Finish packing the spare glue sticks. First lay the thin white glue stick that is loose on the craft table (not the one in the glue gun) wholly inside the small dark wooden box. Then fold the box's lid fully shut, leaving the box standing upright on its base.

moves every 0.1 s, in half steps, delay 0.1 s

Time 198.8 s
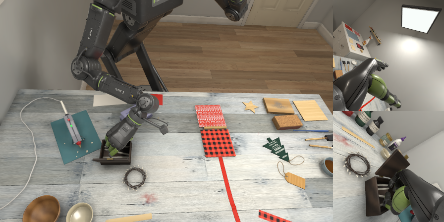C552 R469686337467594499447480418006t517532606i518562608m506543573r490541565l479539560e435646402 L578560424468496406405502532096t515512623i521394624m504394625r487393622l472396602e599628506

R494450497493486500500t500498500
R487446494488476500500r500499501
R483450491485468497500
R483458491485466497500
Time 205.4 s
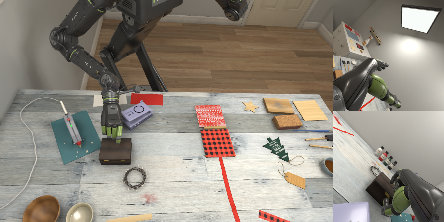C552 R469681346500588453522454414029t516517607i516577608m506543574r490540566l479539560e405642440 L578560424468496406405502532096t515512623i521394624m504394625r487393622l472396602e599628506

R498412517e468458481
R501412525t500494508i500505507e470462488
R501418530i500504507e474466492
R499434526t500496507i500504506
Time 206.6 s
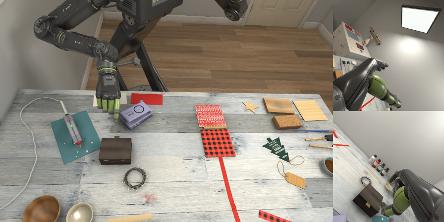C552 R468654354500588453523454414043t515507619i515587620m506543574r490540566l479539560e396630437 L578560424468496406405502532096t515512623i521394624m504394625r487393622l472396602e599628506

hold
hold
hold
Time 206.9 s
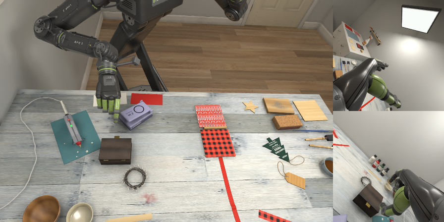C552 R468654354500588453523454414044t515507619i515587620m506543574r490540566l479539560e396630437 L578560424468496406405502532096t515512623i521394624m504394625r487393622l472396602e599628506

R501498502
done
